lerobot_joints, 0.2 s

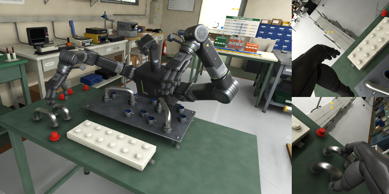R joints 133 27 -99 67 96 -67 23, 702 -126 953, 0 0 -100, 95 32 0, 74, tips 15 2 124, 24 91 126, 7 92 125, -10 40 66, -22 39 59. L joints 155 59 -81 88 95 -108 30, 473 356 1134, 0 0 -100, -100 0 0, 96, tips 15 12 123, 21 -106 124, 4 -106 125, -13 -107 122, -28 -104 102. Torso joints 103. Base. Camera 1082 730 1411, -70 -57 -43, -66 75 8
{"right_j1.pos": 132.6, "right_j2.pos": 26.9, "right_j3.pos": -98.8, "right_j4.pos": 67.2, "right_j5.pos": 95.8, "right_j6.pos": -66.7, "right_j7.pos": 23.2, "right_grip.pos": 78, "right_thumb_x.pos": 14.8, "right_thumb_y.pos": 2.0, "right_thumb_z.pos": 124.5, "right_index_x.pos": 24.1, "right_index_y.pos": 91.3, "right_index_z.pos": 125.6, "right_middle_x.pos": 6.5, "right_middle_y.pos": 91.5, "right_middle_z.pos": 125.4, "right_ring_x.pos": -10.1, "right_ring_y.pos": 40.3, "right_ring_z.pos": 66.0, "right_little_x.pos": -21.8, "right_little_y.pos": 39.4, "right_little_z.pos": 59.5, "left_j1.pos": 154.9, "left_j2.pos": 59.3, "left_j3.pos": -80.7, "left_j4.pos": 87.7, "left_j5.pos": 94.9, "left_j6.pos": -108.4, "left_j7.pos": 29.7, "left_grip.pos": 100, "left_thumb_x.pos": 15.1, "left_thumb_y.pos": 12.0, "left_thumb_z.pos": 123.1, "left_index_x.pos": 21.1, "left_index_y.pos": -105.7, "left_index_z.pos": 124.2, "left_middle_x.pos": 4.0, "left_middle_y.pos": -106.2, "left_middle_z.pos": 125.3, "left_ring_x.pos": -12.5, "left_ring_y.pos": -106.9, "left_ring_z.pos": 121.5, "left_little_x.pos": -28.1, "left_little_y.pos": -104.4, "left_little_z.pos": 102.2, "t1.pos": 103.2, "forward.pos": 0.0, "left.pos": 0.0, "turn_left.pos": 0.0}

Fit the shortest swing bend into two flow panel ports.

{"right_j1.pos": 131.7, "right_j2.pos": 27.8, "right_j3.pos": -99.7, "right_j4.pos": 69.4, "right_j5.pos": 94.8, "right_j6.pos": -65.0, "right_j7.pos": 24.6, "right_grip.pos": 66, "right_thumb_x.pos": 14.8, "right_thumb_y.pos": 10.0, "right_thumb_z.pos": 124.5, "right_index_x.pos": 24.1, "right_index_y.pos": 84.3, "right_index_z.pos": 125.6, "right_middle_x.pos": 6.6, "right_middle_y.pos": 83.0, "right_middle_z.pos": 125.4, "right_ring_x.pos": -10.1, "right_ring_y.pos": 40.3, "right_ring_z.pos": 66.1, "right_little_x.pos": -21.5, "right_little_y.pos": 39.5, "right_little_z.pos": 59.5, "left_j1.pos": 155.0, "left_j2.pos": 59.2, "left_j3.pos": -80.6, "left_j4.pos": 87.6, "left_j5.pos": 94.9, "left_j6.pos": -108.5, "left_j7.pos": 29.7, "left_grip.pos": 100, "left_thumb_x.pos": 15.1, "left_thumb_y.pos": 12.0, "left_thumb_z.pos": 123.1, "left_index_x.pos": 21.1, "left_index_y.pos": -105.7, "left_index_z.pos": 124.2, "left_middle_x.pos": 4.0, "left_middle_y.pos": -106.2, "left_middle_z.pos": 125.3, "left_ring_x.pos": -12.5, "left_ring_y.pos": -106.9, "left_ring_z.pos": 121.5, "left_little_x.pos": -28.1, "left_little_y.pos": -104.4, "left_little_z.pos": 102.2, "t1.pos": 102.9, "forward.pos": -0.1, "left.pos": 0.0, "turn_left.pos": 0.0}
